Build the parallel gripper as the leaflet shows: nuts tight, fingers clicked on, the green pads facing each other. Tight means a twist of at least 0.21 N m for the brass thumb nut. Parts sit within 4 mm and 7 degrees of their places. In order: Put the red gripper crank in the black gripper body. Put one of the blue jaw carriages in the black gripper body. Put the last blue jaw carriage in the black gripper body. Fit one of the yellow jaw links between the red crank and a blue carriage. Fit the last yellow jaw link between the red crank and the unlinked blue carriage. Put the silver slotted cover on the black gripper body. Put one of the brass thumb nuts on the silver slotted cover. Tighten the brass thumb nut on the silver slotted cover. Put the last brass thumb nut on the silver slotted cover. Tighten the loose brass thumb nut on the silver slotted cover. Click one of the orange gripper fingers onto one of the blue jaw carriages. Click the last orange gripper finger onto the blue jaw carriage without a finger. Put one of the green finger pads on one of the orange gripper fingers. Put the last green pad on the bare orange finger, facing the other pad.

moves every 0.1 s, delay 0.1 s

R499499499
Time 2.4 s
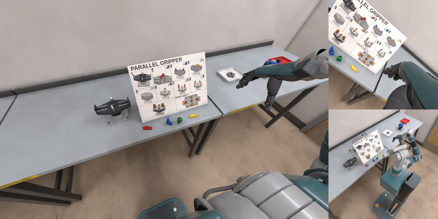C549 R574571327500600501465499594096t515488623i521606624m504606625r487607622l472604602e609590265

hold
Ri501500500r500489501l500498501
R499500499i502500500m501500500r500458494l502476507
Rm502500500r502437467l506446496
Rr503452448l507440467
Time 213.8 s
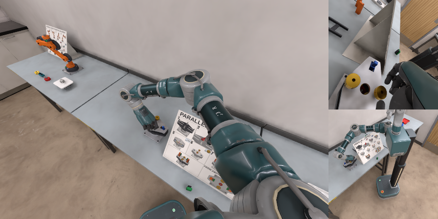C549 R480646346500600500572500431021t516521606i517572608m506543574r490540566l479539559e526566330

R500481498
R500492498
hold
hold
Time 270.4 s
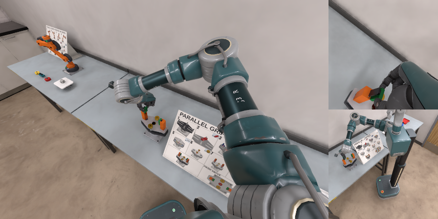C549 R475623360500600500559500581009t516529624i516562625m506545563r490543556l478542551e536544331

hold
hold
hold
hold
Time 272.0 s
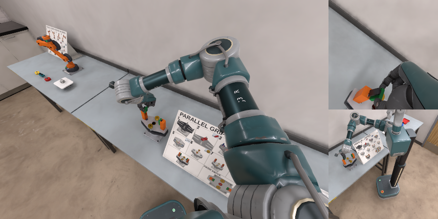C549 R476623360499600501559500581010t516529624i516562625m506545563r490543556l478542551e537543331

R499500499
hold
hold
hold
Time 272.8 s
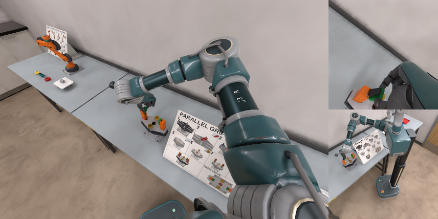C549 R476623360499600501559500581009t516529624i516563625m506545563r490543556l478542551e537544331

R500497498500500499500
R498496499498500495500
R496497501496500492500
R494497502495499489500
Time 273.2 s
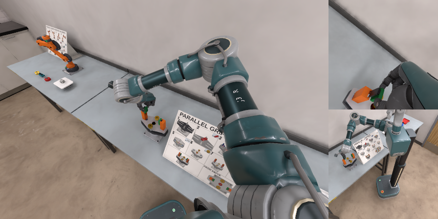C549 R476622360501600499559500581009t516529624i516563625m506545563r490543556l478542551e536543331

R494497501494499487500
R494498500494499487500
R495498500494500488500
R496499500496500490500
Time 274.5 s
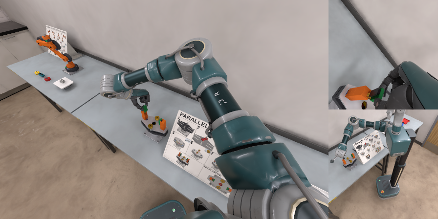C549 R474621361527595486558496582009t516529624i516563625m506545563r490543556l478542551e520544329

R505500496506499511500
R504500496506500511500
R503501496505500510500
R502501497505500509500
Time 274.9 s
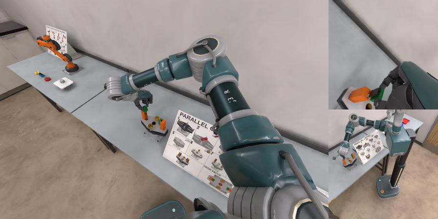C549 R475622360513599495557497582009t516529624i516563625m506545563r490543556l478542551e528543330

R501501497504499507500
R501500497502499504500
R500500498501500502500
R500499499
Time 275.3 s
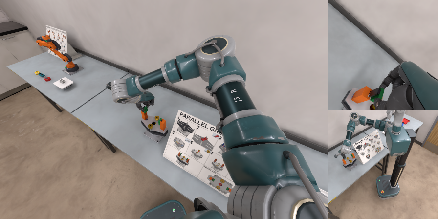C549 R475622360505600499556498583009t516529624i516563625m506545563r490543556l478542551e534543330

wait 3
R500500499
R500501498
R500502498
R500502499
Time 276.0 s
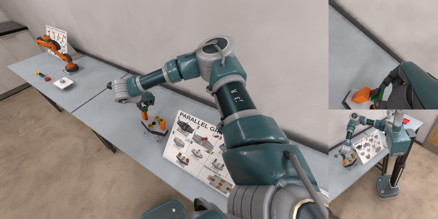C549 R475622360504600500557498582009t516529624i516563625m506545563r490543556l478542551e534543330

R500501499
R500501499t501516495i502483494
hold
hold
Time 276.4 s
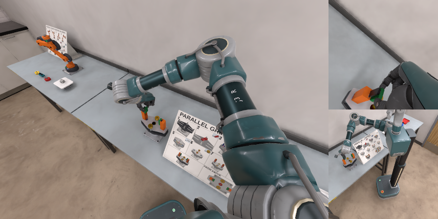C549 R476623360504600500557498582010t516529624i516562625m506545563r490543556l478542551e534543330

hold
R499500498
R499501498
R499503498
R499504499
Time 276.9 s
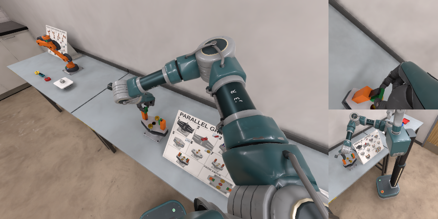C549 R476623360504600500557498582009t516529624i516562625m506545563r490543556l478542551e534543331

R499504499
R500504498
R500505498
R500506498
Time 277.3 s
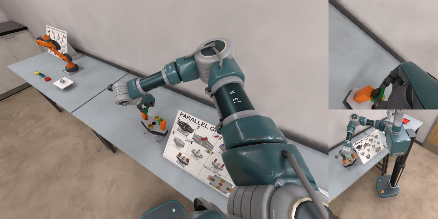C549 R476625360505600500557498582009t516529624i516562625m506545563r490543556l478542551e534544331

R499506499
R499505499
R499505499
R500506498
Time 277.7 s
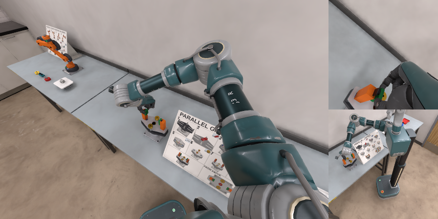C549 R476628360505600500557498582009t516529624i516562625m506545563r490543556l478542551e533546331

R500506498
R499505498
R499503499
R499503499
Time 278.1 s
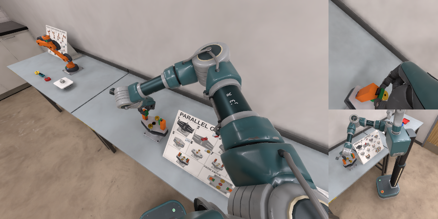C549 R476630360505600500557498582009t516529624i516562625m506545563r490543556l478542551e533547331

R499503499
R499503498
R500502498
R500503498
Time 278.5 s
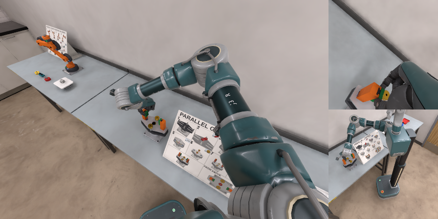C549 R475632360505600500557497582009t516529624i516562625m506545563r490543556l478542551e532548331

hold
R499499499
hold
R500500499
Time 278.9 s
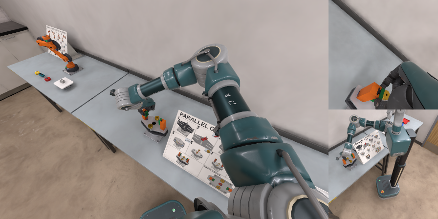C549 R475632360505600500557497582009t515529624i516562625m506545563r490543556l478542551e532548331

R500500498
hold
hold
Rt500514496i502486495
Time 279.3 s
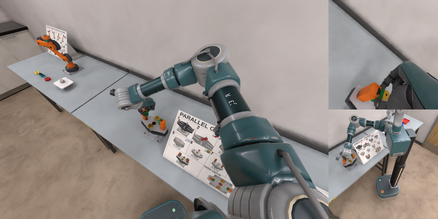C549 R476632360505600500557498582009t515529624i516562625m506545563r490543556l478542551e532548331

Rt500506499i501494499
Rt500499500i500501500
Ri500501500
Rt501498500i500501500
Rt500498500i500502500
Rt500496500i500505500m500500501
Rt500492500i500509500m500500502r500497503l500499501
Rt500494500m500498507r500498506l501498505
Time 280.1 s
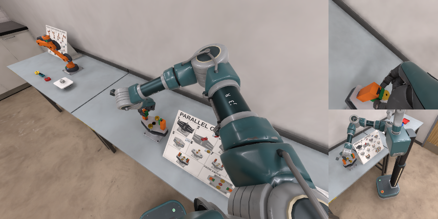C549 R476632360505600500557498582015t515525624i516567626m506545563r490543556l478542551e532548331

Rm500498508r500499505l501497505
Rm500499507r500500503l501499505
Rm500501505r500500502l500500504
Rr500500502
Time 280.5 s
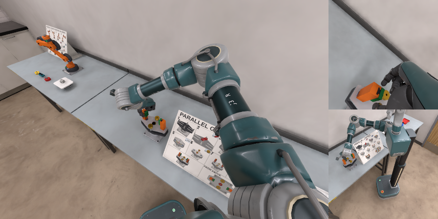C549 R476632360505600500557498582024t515519624i516574626m506543572r490540562l479539557e532548331

Rr500500502
Rr500500502l500500501
Rr500500502
Rr500500502
R499491498
R500480498
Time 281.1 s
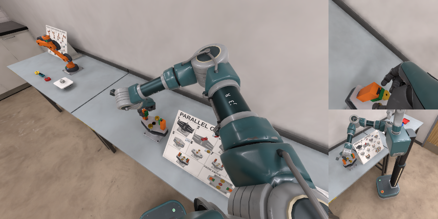C549 R476632360505600500557498582025t515519624i516574626m506544574r490540566l478539559e532548331

R500469499
R500464499499500500500
R500465499
R499469499499500501500
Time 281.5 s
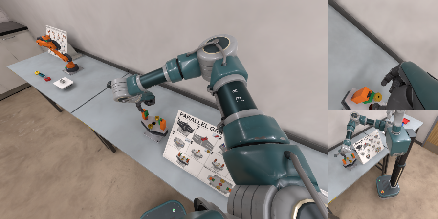C549 R476619360504600499557498582025t515519624i516574626m506544574r490540566l478539559e535542330

R499476499
R499480499
R500488499
hold
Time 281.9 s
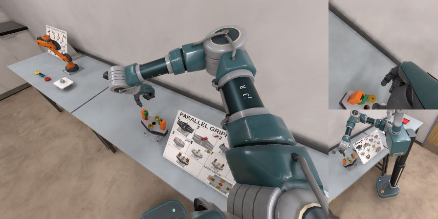C549 R475611360503600498557500582025t515519624i516574626m506544574r490540566l478539559e537537329

hold
hold
hold
hold
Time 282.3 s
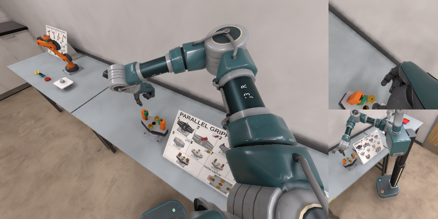C549 R476609360503600498557500582025t515519624i516574626m506544574r490540566l478539559e537536329

hold
hold
hold
hold
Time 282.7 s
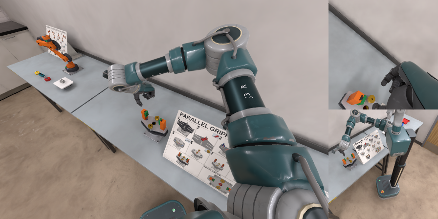C549 R476609360503600498557500582025t515519624i516574626m506544574r490540566l478539559e537536329

done
